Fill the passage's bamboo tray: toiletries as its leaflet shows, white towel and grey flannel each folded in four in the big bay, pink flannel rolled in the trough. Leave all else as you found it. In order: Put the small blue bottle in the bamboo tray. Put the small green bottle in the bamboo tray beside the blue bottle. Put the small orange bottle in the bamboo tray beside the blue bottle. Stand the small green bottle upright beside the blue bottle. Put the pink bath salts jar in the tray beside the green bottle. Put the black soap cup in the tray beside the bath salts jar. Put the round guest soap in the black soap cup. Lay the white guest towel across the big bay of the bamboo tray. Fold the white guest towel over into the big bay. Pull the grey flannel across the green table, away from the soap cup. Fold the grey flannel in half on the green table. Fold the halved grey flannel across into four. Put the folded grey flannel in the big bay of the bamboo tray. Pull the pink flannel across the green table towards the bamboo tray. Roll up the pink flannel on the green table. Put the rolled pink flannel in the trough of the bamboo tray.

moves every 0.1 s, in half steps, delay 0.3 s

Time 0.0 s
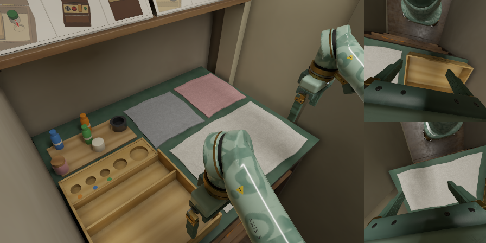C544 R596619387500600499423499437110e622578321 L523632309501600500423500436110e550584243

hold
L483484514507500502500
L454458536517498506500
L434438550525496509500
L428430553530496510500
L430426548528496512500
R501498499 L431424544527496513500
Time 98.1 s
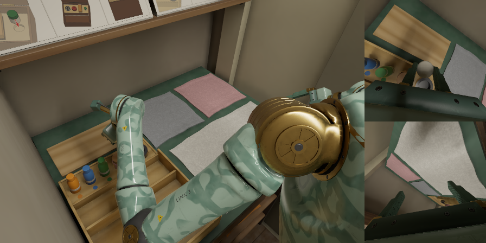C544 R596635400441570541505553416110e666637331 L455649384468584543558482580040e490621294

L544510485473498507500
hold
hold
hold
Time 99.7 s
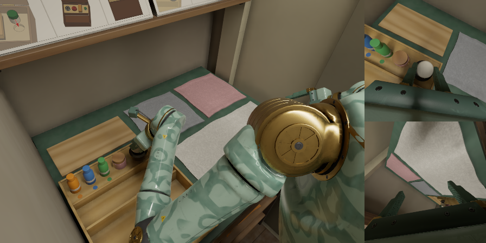C544 R596635400441570541505553416110e666637331 L469655383450579535557500582040e492623292

L507504493500500497500
L506504494496500493500
L503504497493500490500
L499506501489500486500
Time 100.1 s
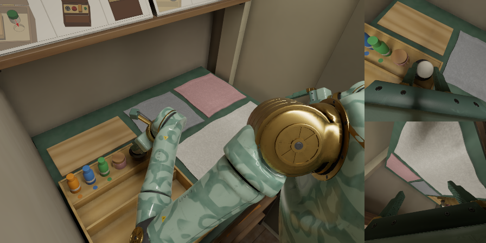C544 R596635400441570541505553416110e666637331 L469657382450579535557500582040e493623292

L496506504489500483500
L494504503489500483500
L494506503490500487500
L496506501493500490500
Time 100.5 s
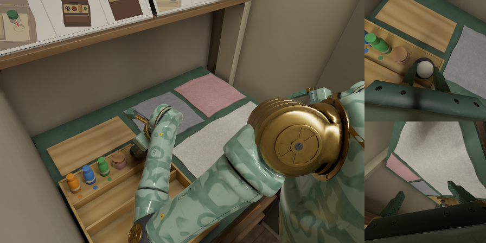C544 R596635400441570541505553416110e666637331 L470658382457585530557500582040e492623294

L499508501
L500510500
L500510500
L500510500
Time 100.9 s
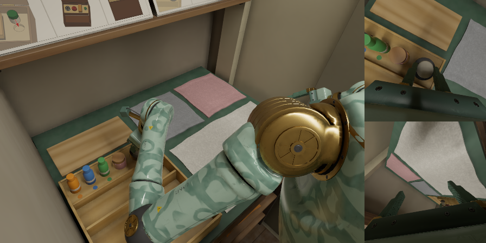C544 R596635400441570541505553416110e666637331 L469660383465590525557500582040e489622298

L500510500
L501508499
L501504499
hold
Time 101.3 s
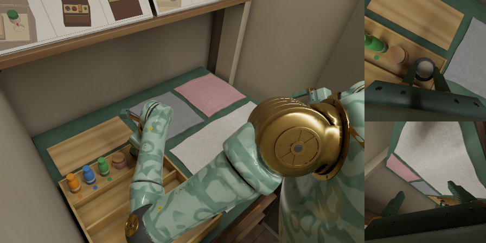C544 R596635400441570541505553416110e666637331 L468662383465590525557500582040e490622298

hold
L501502499499500499517
hold
L500500500
hold
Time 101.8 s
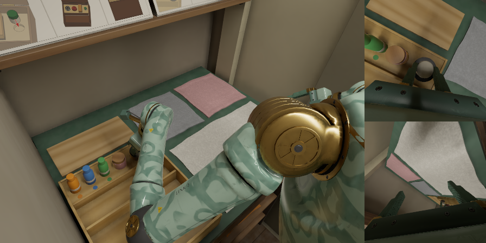C544 R596635400441570541505553416110e666637331 L469663383465590525557500582040e490622298

L501492499
L510462493
L526434489
L552432499500496492500
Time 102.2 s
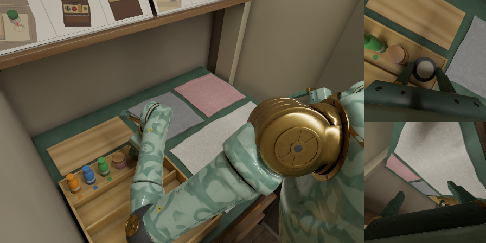C544 R596635400441570541505553416110e666637331 L469663383465591524557500582057e490622298

L578446514500492480500
L600466531500488472500e485494559
L615476542501484466500e483490572
L621480545501484463500e483484578
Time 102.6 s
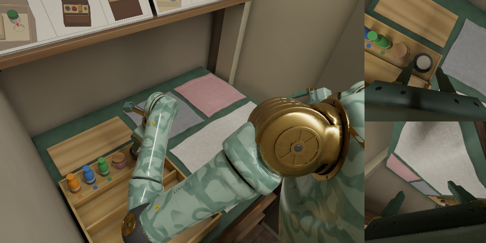C544 R596635400441570541505553416110e666637331 L475652382467591524556498583057e488620299

L622480543499484462500e487484576
L622480543499484462500e500492575
L624480545502484462500e513502574
L625478546502484462500e527512571
